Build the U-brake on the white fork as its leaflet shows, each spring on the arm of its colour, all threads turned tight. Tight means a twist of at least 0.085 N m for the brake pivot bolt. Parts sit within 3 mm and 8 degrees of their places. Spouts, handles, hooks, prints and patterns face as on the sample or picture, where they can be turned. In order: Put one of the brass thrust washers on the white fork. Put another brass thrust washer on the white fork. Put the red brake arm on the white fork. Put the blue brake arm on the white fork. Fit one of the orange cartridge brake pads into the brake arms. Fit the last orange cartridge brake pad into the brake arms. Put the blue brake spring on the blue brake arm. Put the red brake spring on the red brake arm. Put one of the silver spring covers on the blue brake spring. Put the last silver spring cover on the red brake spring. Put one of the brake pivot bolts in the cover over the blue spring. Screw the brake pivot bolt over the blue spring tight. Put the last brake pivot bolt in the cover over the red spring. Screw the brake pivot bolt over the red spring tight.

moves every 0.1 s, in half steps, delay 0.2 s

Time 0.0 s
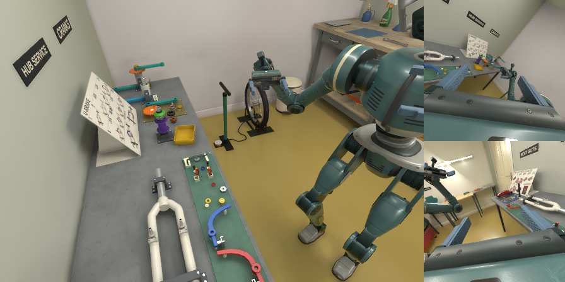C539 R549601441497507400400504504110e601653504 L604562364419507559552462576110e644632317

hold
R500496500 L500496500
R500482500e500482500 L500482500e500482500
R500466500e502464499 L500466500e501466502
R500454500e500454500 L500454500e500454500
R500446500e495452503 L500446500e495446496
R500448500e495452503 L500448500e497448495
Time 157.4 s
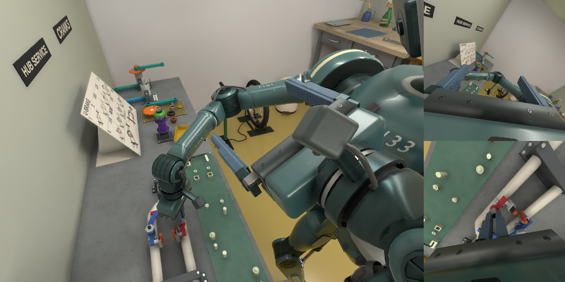C539 R469652343500600500448500415009e508592408 L512540313457507590582462542110e524610252

R501500502498622501500
R501500502498622501500
R501500502498622501500
R501500502500624500500e508524497
R501500502500622500500
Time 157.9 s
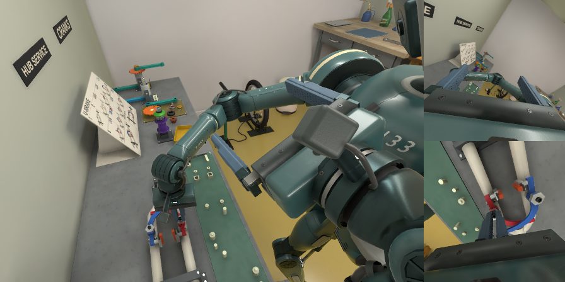C539 R469652343500600500400500508009e509595408 L512540313457507590582462542110e524610252

R501500502500622500500
R501500502498620501500
R501500502498620501500
R501500502500622500500
R501500502500622500500
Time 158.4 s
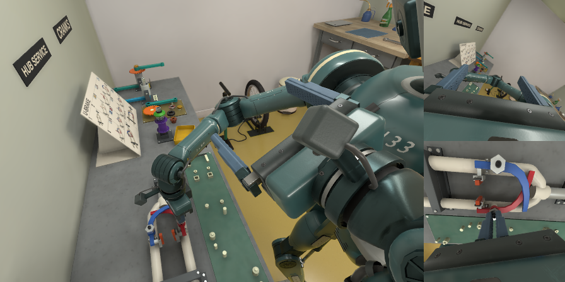C539 R469652343500600500463500593009e511601406 L512540313457507590582462542110e524610252

R501500502500620500500
R501500502500622500500
R501500502498622501500
R500500500500490500500
hold
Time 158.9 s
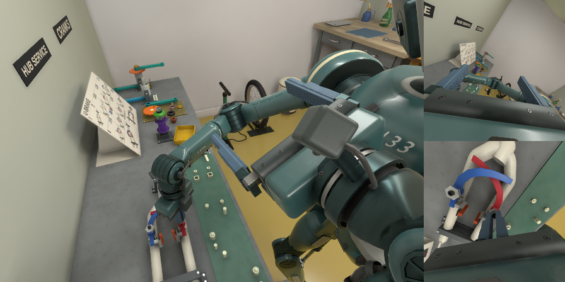C539 R469652343500600500566500575009e513606405 L512540313457507590582462542110e524610252

hold
hold
hold
R502500499500530500500
R502500499500558500500
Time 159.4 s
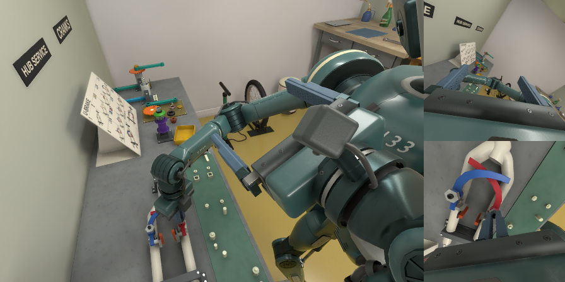C539 R469652343500600500554500584008e512604405 L512540313457507590582462542110e524610252

R500500500500546500500
hold
hold
R500500500500502500500
hold
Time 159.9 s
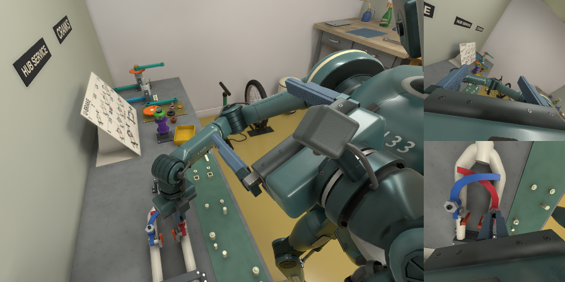C539 R469652343500600500575500567009e512605404 L512540313457507590582462542110e524610252

R501500502500502500510
hold
R500500500
hold
hold
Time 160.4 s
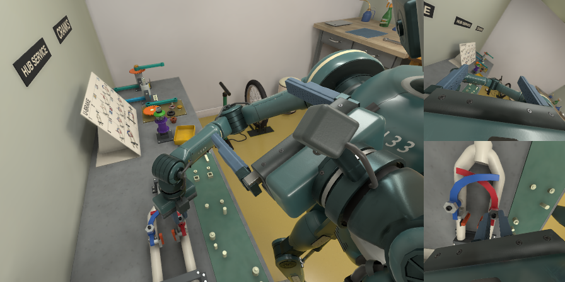C539 R469652343500600500575500566019e512605404 L512540313457507590582462542110e524610252

hold
R500488500
R500474500500496500500
R498462501500478500500
R500458504500456500500
R501456513500436500500
R502458522502422499521
R502458529502414499500
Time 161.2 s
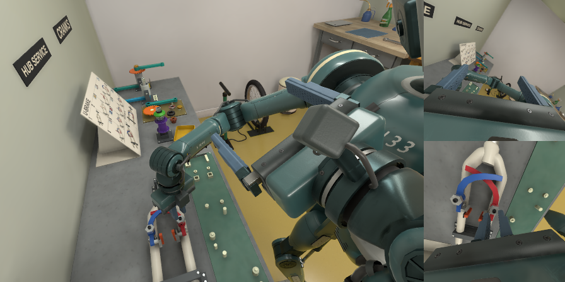C539 R469644344500600500559501581019e511600407 L512540313457507590582462542110e524610252

R503460534501412497500
R503464538501412497500
R502468541499414503500
R498474537494420516500e516470563
R495480529486426530500
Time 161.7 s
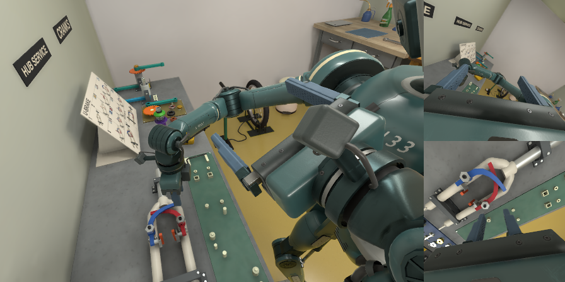C539 R470634353500600500484500599040e511592416 L512540313457507590582462542110e524610252

R495484522476432541500
R495486515467436545500e567522590
R494488509459438543500e578528585
R497490502454440539500
R501494497454444532500
